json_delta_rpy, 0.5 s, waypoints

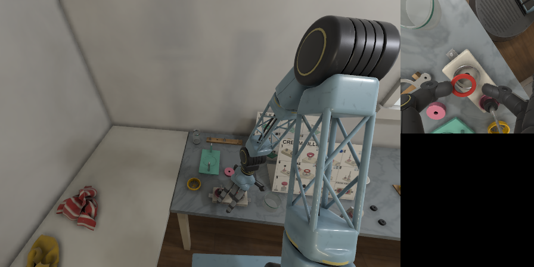R 500 21 900, -1 4 -100, -69 73 3, 50, tips 0 -37 159, 30 120 161, 0 36 162, -30 120 161. Base. Camera 23 206 1736, 73 2 -68, 3 -100 0

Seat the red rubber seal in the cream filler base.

{"arm": {"position": {"x": 0.0, "y": 0.1, "z": 0.1}, "grip": 1.00, "thumb": {"thumb_x": 0.0, "thumb_y": -54.5, "thumb_z": 16.7}, "index": {"index_x": 0.0, "index_y": -29.2, "index_z": 17.2}, "middle": {"middle_x": 0.0, "middle_y": 52.3, "middle_z": 16.6}, "ring": {"ring_x": 0.0, "ring_y": -29.1, "ring_z": 17.2}}, "base": {"forward": 0.1, "left": 0.0, "turn_left": 0.0}}
